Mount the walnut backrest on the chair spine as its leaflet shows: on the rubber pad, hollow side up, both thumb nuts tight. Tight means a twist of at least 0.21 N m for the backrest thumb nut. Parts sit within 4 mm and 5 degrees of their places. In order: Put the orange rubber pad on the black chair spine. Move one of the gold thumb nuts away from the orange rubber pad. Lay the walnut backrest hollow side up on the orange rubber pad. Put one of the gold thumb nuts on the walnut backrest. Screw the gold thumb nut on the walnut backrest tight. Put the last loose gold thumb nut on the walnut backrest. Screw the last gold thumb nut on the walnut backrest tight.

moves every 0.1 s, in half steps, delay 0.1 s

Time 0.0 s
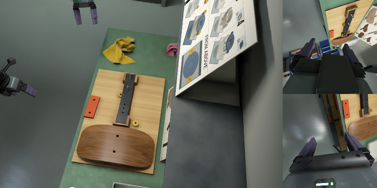C555 R387773436534591523593471476094e321667372 L443767540515582444584460463094e376711625

hold
B502498500
B509494500
B518489500
B527483500
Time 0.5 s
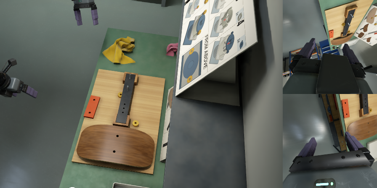C555 R391773434534591523593471476094e325667369 L446767537515582445584460463094e379711622

B535477500
B541473500
B547470499
B551467499
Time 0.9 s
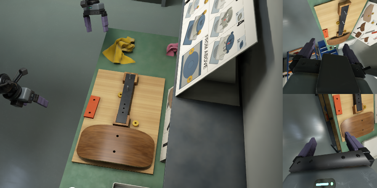C555 R404773422534591523593471476094e335667360 L460767526515582444584460463094e390711613

B554465500
B556464500
B556464500
B554464499
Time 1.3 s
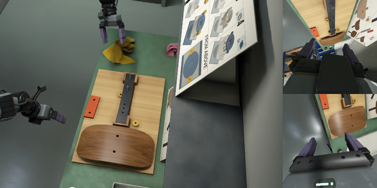C555 R425773403534591523593471476094e356667341 L482767506515582444584460463094e411711594

B551466499
B547470500
B542473500
B535477500
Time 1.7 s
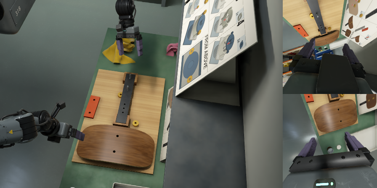C555 R445773385534591523593471476094e376667323 L501767489515582444584460463094e432711576

B528482500
B519488500
B510493500
hold
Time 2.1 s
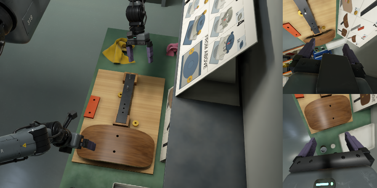C555 R455773376534591523593471476094e388667313 L511767480515582444584460463094e443711566

hold
hold
hold
hold
R500504500 L500504500
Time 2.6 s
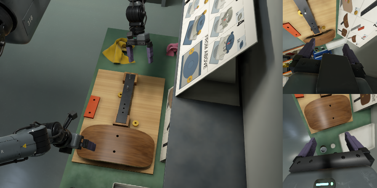C555 R455773376534591523593471476094e388667312 L511767480515582444584460463094e444711565

R500514500e500514500 L500514500e500514500
R500528500e500528500 L500528500e500530500
R500542500e500542500 L500542500e500540500
R500550500e497550503 L500550500e497544499
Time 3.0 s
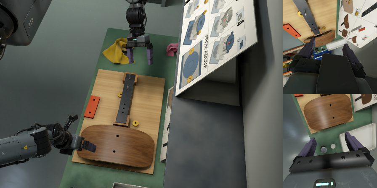C555 R455777376534591523593471476094e388671312 L511771480515582444584460463094e444714565

R500550500e499550503 L500550500e497544499
R498544501e500544500 L500544500e500542500
R500540500e500540500 L500540500e500542500
R500540500e500540500 L500542500e500542500
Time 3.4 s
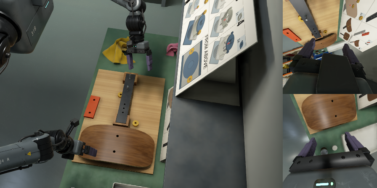C555 R455787376534591523593471475094e388681313 L511781480515582444584460463094e444723565

R500540500e500540500 L500542500e500540500
R500536500e502536499 L500536500e501538502
R500526500e505526496 L500524500e503536503
hold
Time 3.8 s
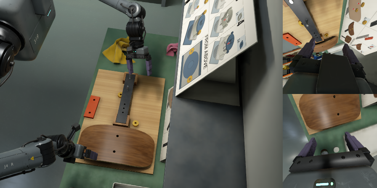C555 R455796376534591523593471475094e388690313 L511790480515582444584460463094e444732565

hold
hold
hold
hold
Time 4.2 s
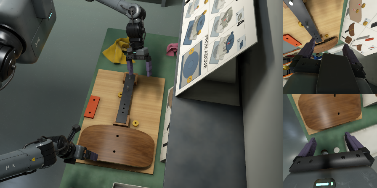C555 R455797376534591523593471476094e389691312 L511791480515582444584460463094e444735565

L493504499501506497500
L486506497503514492497
L474510495507528484500
L465512494510538477493
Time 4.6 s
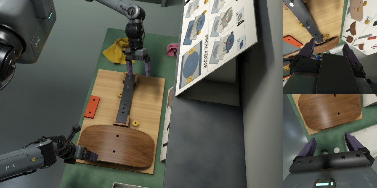C555 R455797376534591523593471476094e389691312 L510792479514582445581458458094e444734566

L457516494512548471500
L449516490512554471489
L449516490512556471500
L449516492511556470497
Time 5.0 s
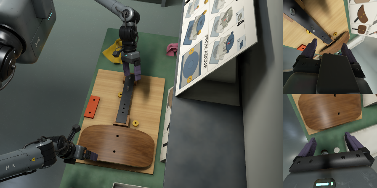C555 R455797376534591523593471476094e389691312 L500795478512584447551450431083e441733568

L448516493511558470500
L448514493512558471496
L447514491512558471500
L447514491510560472497
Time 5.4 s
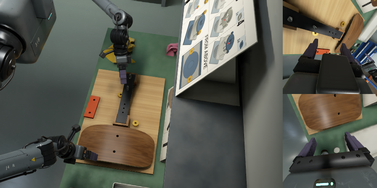C555 R455797376534591523593471476094e389691312 L489798476509587451505450413076e440731571

L448516493509560475500
L449516492509560475496
L447516491509560475500
L447516491509560475500
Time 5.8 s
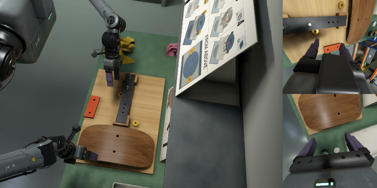C555 R455797376534591523593471476094e389691312 L478802474505589454456461419069e439731572

L449518492508560477500
L451520492508560477500
L452522489506562478500
L452524489507562480503
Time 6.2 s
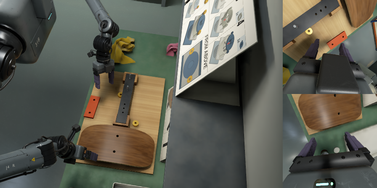C555 R455797376534591523593471476094e389691312 L465806472501591459415479451069e438732571

L456528487505562481500
L460532486504562483500
L468532489505556485496
L477530490503548486500
